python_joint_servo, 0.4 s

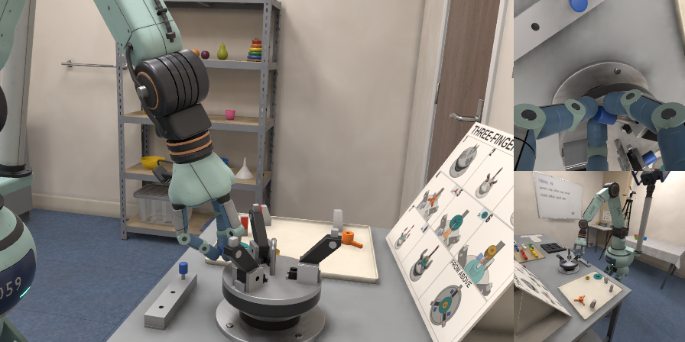R joints 10 14 123 32 24 -68, 428 -27 94, 24 15 -96, 83 48 29, 9, tips 0 -10 145, 13 5 146, -13 5 146. Torso joints 230. Base. Camera 595 -646 372, -18 95 -24, 98 20 4
arm.servo_j([0.169, 0.240, 2.146, 0.561, 0.427, -1.182])
arm.gripper.move(0.009)
arm.move_thumb(0.000, -0.010, 0.145)
arm.move_index(0.013, 0.005, 0.146)
arm.move_middle(-0.013, 0.005, 0.146)
torso.move(0.230)
base.move(0.000, 0.000, 0.000)

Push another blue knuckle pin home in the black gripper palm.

arm.servo_j([0.167, 0.253, 2.149, 0.584, 0.412, -1.203])
arm.gripper.move(0.000)
arm.move_index(0.006, 0.004, 0.143)
arm.move_middle(-0.007, 0.004, 0.143)
